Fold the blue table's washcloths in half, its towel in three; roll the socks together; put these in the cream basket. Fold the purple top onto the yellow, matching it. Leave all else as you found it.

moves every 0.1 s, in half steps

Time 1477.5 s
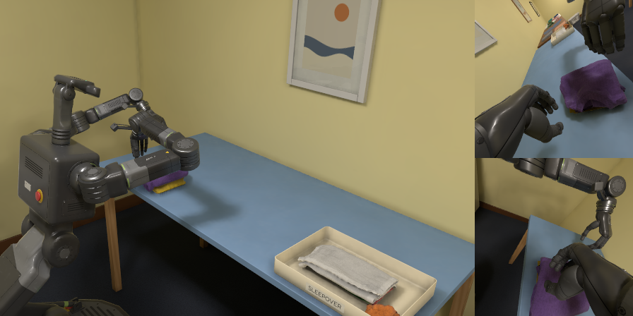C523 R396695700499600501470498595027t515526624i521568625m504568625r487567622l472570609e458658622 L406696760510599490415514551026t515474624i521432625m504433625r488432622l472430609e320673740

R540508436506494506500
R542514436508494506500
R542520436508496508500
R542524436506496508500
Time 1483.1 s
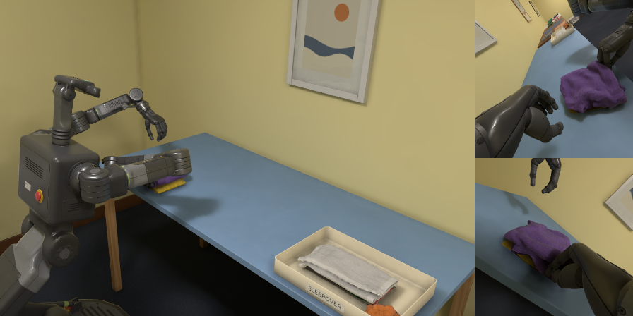C523 R407726696525593527563463568000t514557618i522547624m505540620r487547622l472549609e449672636 L406696760510599490415514551026t515474624i521432625m504433625r488432622l472430609e320673740

Ri497489494m500500501
hold
R492494490
R478486476t506513493
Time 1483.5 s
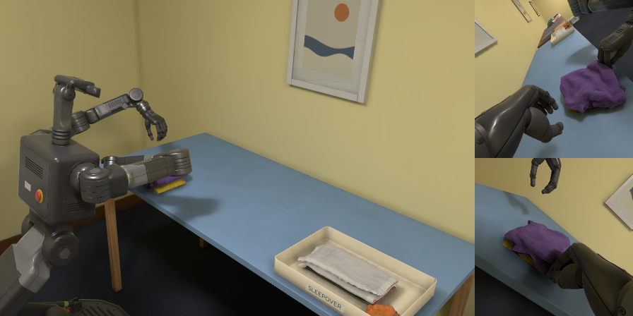C523 R406725695525593527563463568000t512556618i519544622m505539619r487547622l472549609e449672636 L407696760510599490415514551026t515474624i521432625m504433625r488432622l472430609e320673740

R472474472502498498500
R480462480504498496500e490480510
R490448494506498496500e494466506
R492436500506498496500e494454504
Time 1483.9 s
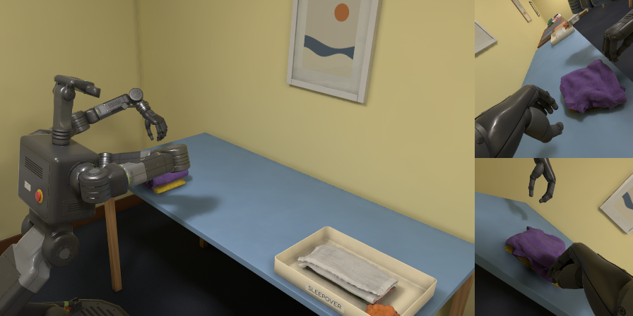C523 R402717692527591530561459568000t512557618i519544622m505539619r487547622l472549609e447668638 L406696760510599490415514551026t515474624i521432625m504433625r488432622l472430609e320673740

R494444500504498496500m500504502r500504500l500502500e494454502
R496466500l500504500e498468500
hold
R500498498t505510495i501493497m499505503
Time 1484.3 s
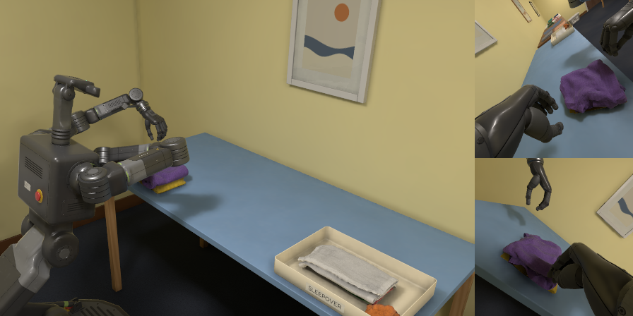C523 R401711692528591531560458568000t512557618i519544622m505539618r487551622l472552609e446662638 L406696760510599490415514551026t515474624i521432625m504433625r488432622l472430609e320673740

Rt504502500i502498499m499507504
Rt502498502i501501499m499505502
Rt512498503i500511502m498510504r500501500
Rt531509494i503539504m495538512r499511504l497506501
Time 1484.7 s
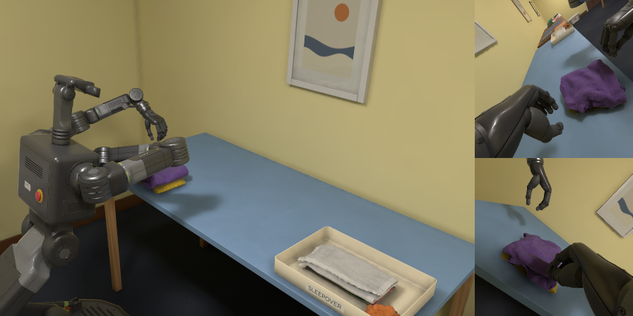C523 R401711692528591531560458568000t515560618i523551623m504546621r487552622l472553609e446662638 L406696760510599490415514551026t515474624i521432625m504433625r488432622l472430609e320673740

Rt543520482i508570495m495576507r495547503l490525501
Rt543529469i508584478m497594484r495576488l486548493
Rt526533462i501564474m502568476r497573476l488556481
Rt500527470i498531476m505532479r500548473l495542478
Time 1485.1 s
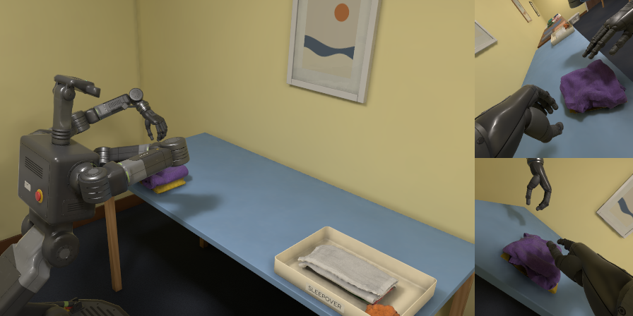C523 R401711692528591531560458568032t557594585i531636605m500644612r482631610l457607599e446662638 L406696760510599490415514551026t515474624i521432625m504433625r488432622l472430609e320673740

Rt497514484i497511489m505510491r500520484l499522483
Rt499506493m503506493r500508492l503507493
R504500500t500503497i499502498l503505495
R516508518t500501499i499501499m500502498
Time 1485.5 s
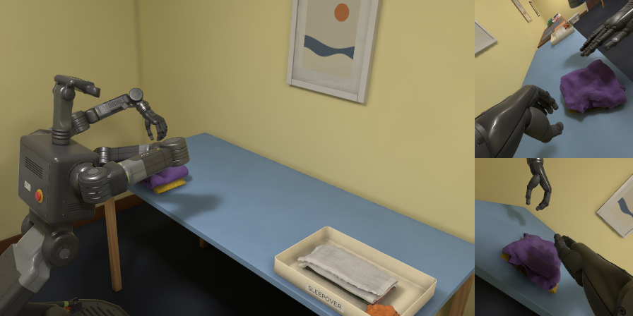C523 R402712693528591531560458568027t554604574i528644597m504648608r482644598l460621587e446662638 L406696760510599490415514551026t515474624i521432625m504433625r488432622l472430609e320673740

R530518540502498498500t500500501m500502498
R540524552504498498500t500499502
R542526554504498498500t501500501i499500500e508508492
R542524552504500498500m500501499e506506494
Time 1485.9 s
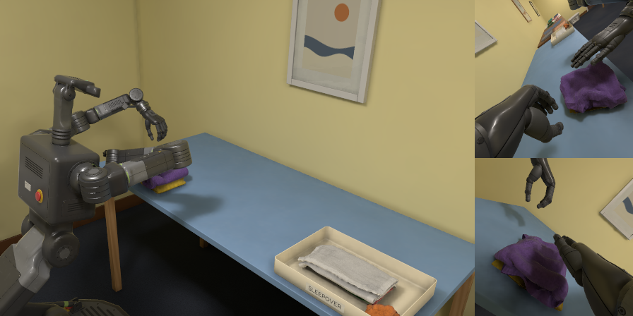C523 R409717704529590533559456568028t555604575i527644597m504650606r482645598l461623585e449664636 L407696760510599490415514551026t515474624i521432625m504433625r488432622l472430609e320673740

R540522554504500496500e502508498
R538524552504498498500m500501499e502514498
R536524548504498498500t501500499m500501499e502514500
R526514530
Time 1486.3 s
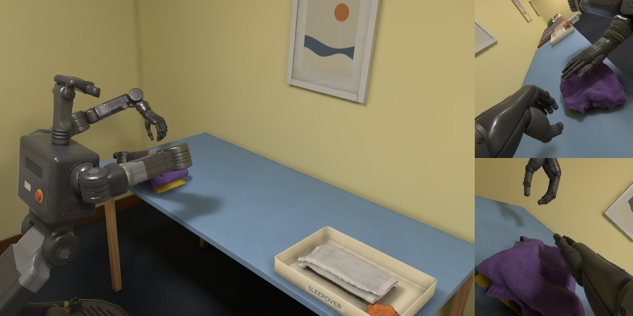C523 R417722714530589535558454567029t556604574i527644597m504651605r482645598l461623585e449666636 L406696760510599490415514551026t515474624i521432625m504433625r488432622l472430609e320673740

R510504512m500501499
Rt499500500
Rt499500500m500501499
hold
R502500498m500501499
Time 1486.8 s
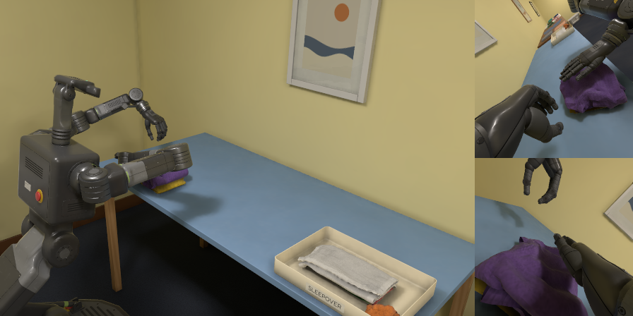C523 R418722715531588535558453567029t555604574i527644597m504652604r482645598l461623585e449667636 L406696760510599490415514551026t515474624i521432625m504433625r488432622l472430609e320673740

R504504498
R506508498500502500500m500501499
R506508500
R506508500m500500499
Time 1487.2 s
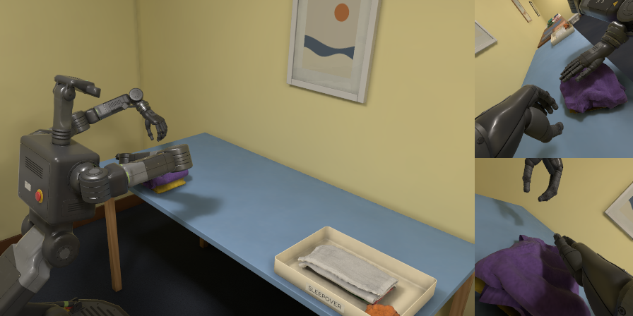C523 R419724715531588535558453567030t555604574i527644597m504653603r482645598l461623585e449668636 L407696760510599490415514551026t515474624i521432625m504433625r488432622l472430609e320673740

R506508500502502500500
R506508498
R504508498m500499500
R506508498500502500500m500499500
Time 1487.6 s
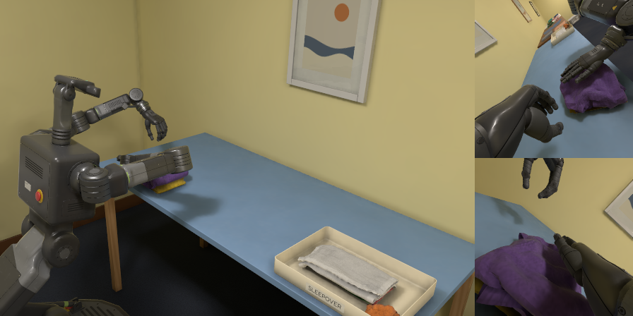C523 R420726716531588535559453566028t555604574i527644597m504650607r482645598l461623585e449669636 L407696760510599490415514551026t515474624i521432625m504433625r488432622l472430609e320673740

R506508498m500504495
R506508498
R506508498500502500500
R506508496
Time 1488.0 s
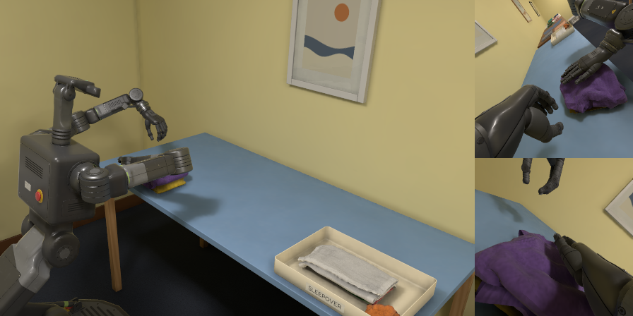C523 R421728716531588535560453565028t555604574i527644597m504650606r482645598l461623585e449671636 L406696760510599490415514551026t515474624i521432625m504433625r488432622l472430609e320673740

R506508496m500499500
R506510496
R506510496m500503495
R506508496e500500500
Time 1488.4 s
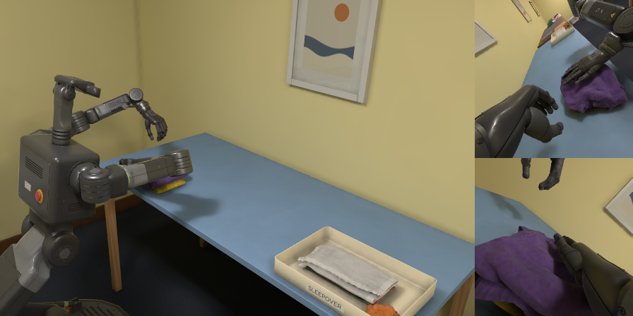C523 R422730715532588535560453565027t555604574i527644597m504647609r482645598l461623585e450672635 L406696760510599490415514551026t515474624i521432625m504433625r488432622l472430609e320673740

R506506496
R506506496
R506508494
R506510494
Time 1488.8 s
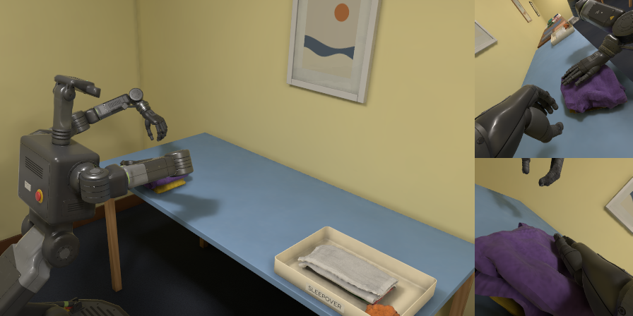C523 R423732715532588535560453565028t555604574i527644597m504650606r482645598l461623585e450672635 L406696760510599490415514551026t515474624i521432625m504433625r488432622l472430609e320673740

R506508494m500499500
R506508496m500503496
R506508496
R506510494
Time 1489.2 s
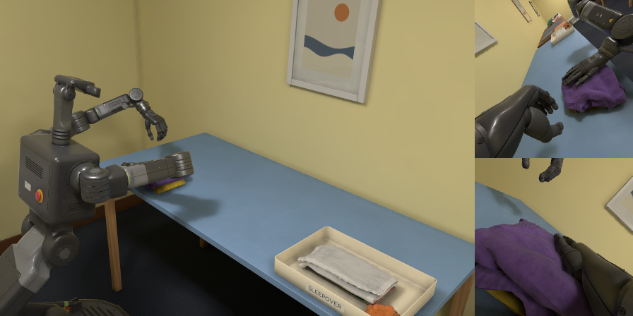C523 R424734714532588535560453565028t555604574i527644597m504649607r482645598l461623585e451674634 L406696760510599490415514551026t515474624i521432625m504433625r488432622l472430609e320673740

R504510494
R504510496
R504510496
R504510496m500500499
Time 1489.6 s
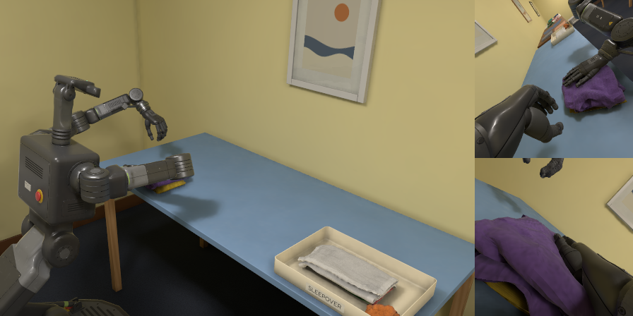C523 R425737714532588535560453565028t555604574i527644597m504650606r482645597l461623585e451675634 L406696760510599490415514551026t515474624i521432625m504433625r488432622l472430609e320673740

R502510496m500504494
R502510496m500505493
R502512496m500506491
R502512496t501500500m500502496e496504504
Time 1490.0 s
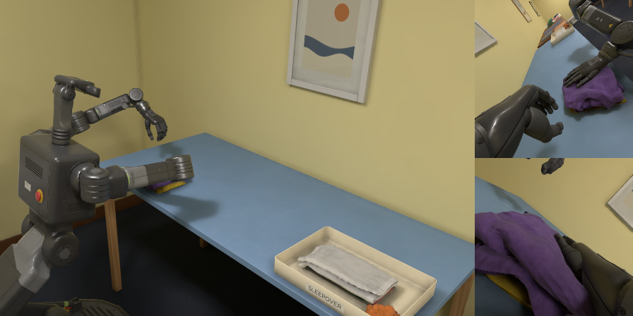C523 R426739714532588535560453565029t555604574i527644597m504652604r483645597l461623585e451677633 L406696760510599490415514551026t515474624i521432625m504433625r488432622l472430609e320673740

R502510496m500502495
R500506496500500500500m500502494
Rt500500501m500503492l499500500
Rm500501499
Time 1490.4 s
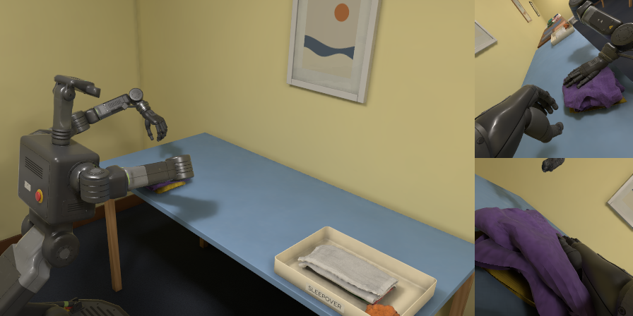C523 R426740714532588535560453564030t556604574i527644596m504654598r482645597l460623585e451677634 L406696760510599490415514551026t515474624i521432625m504433625r488432622l472430609e320673740

Rm500498504r500499501l499499501
Rt501499501i500499500m500498505l500499501
Rm500498504
Rt500500501m500500501r499499501
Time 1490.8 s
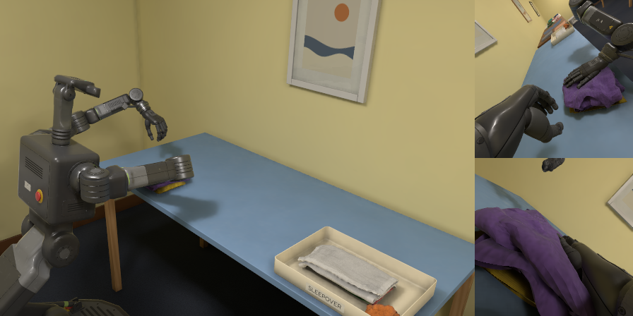C523 R426740713532588535560453564030t556604575i527643597m504654601r483645597l460623585e451677634 L406696760510599490415514551026t515474624i521432625m504433625r488432622l472430609e320673740

R500494498
R500480496t501500500
R500464496t498501500r500499501
R500456496t501500500
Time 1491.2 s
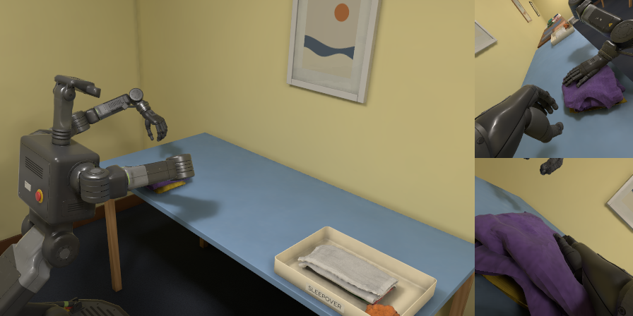C523 R426737713532588534560453565030t557603575i527643596m504654602r482645598l460623585e452675633 L407696760510599490415514551026t515474624i521432625m504433625r488432622l472430609e320673740

R500452496e504470496
R500454494r500501499e504468496
R500460496t499500500
R500476496
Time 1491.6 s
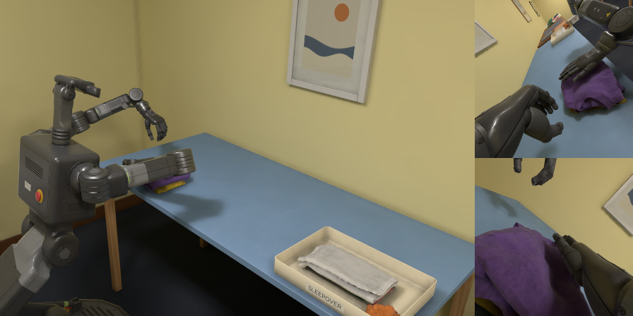C523 R426728713532588535560453565030t557603575i527643596m504654602r482645597l460623585e453670632 L406696760510599490415514551026t515474624i521432625m504433625r488432622l472430609e320673740

hold
hold
hold
R502470480498498502500
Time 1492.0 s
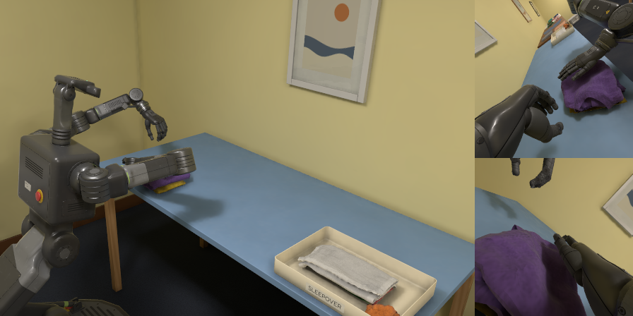C523 R426727712532588534560453565030t555604575i527643596m504654602r482645597l460623585e453669632 L406696760510599490415514551026t515474624i521432625m504433625r488432622l472430609e320673740

R506444464496494504500
R510428452496492504500e530446450
R512432448494492504500e528446446
R512438446494494504500e528456444
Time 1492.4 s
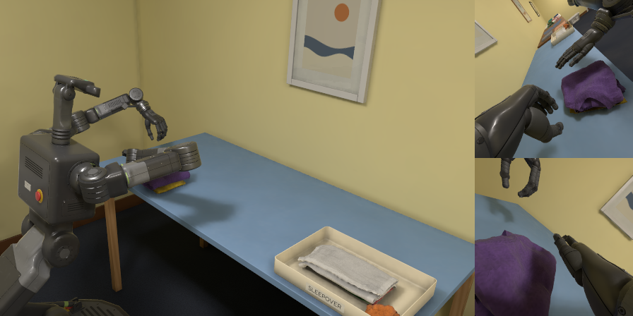C523 R428714703528590533558457569030t555604575i527643596m504654602r482645597l460623585e458660623 L406696759510599491415514551026t515474624i521432625m504433625r488432622l472430609e320672740

R516446444494494504500e528464438
R518452444494494506500e528464430
R522454442494492506500
R524458438492490506500
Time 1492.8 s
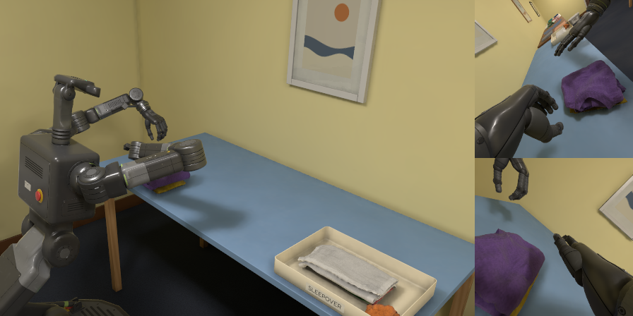C523 R432705692523593530556462574030t555604575i527643596m504654602r482645597l460623585e464653609 L406696760510599490415514551026t515474624i521432625m504433625r488432622l472430609e320672740

R526462436492490504500
R528464434492492504500
R530466432492492506500e514482398
R534470428492492506500e508486392
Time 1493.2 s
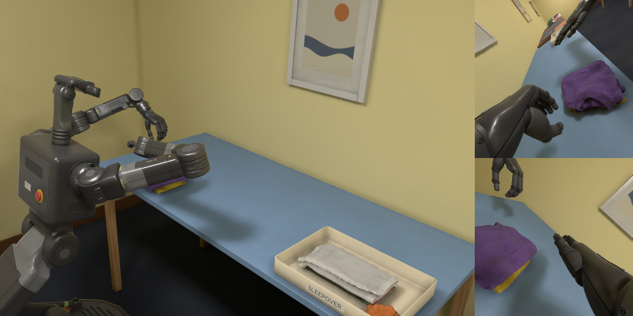C523 R437698679518595526552468579030t555604575i527643596m504654602r482645597l460623585e468649590 L407696760510599490415514551026t515474624i521432625m504433625r488432622l472430609e320673740

R536474428492490506500
R538478426492490506500
R536482428494492504500
R524488452496496502500
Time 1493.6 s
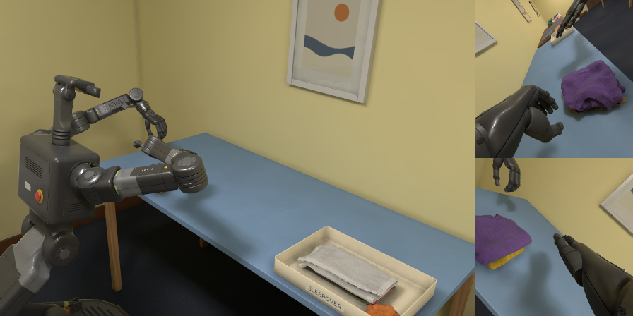C523 R444695665513596523548473583030t555604575i527643596m504654602r482645597l460623585e468650567 L407696759510599491415514551026t515474624i521432625m504433625r488432622l472430609e320673740

R510496480498498502500
hold
hold
hold
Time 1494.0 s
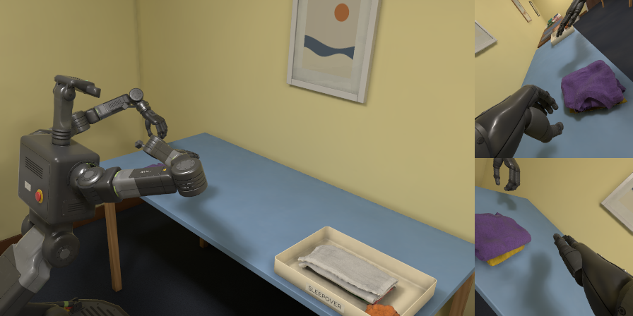C523 R445695664512597522548474584030t555604575i527643596m504654602r482645597l460623585e467652563 L407696759510599490415514551026t515474624i521432625m504433625r488432622l472430609e320673740

L488486498502494502500t500507500i500494500m500493500r500494500l500493500
L478476498502490504500t500512500i500488500m500487500r500489500l500489500
L472470498502486504500t500517500i500484500m500486500r500485500l500484500
L470470498502486504500t500518500i500483500m500484500r500483500l501487499
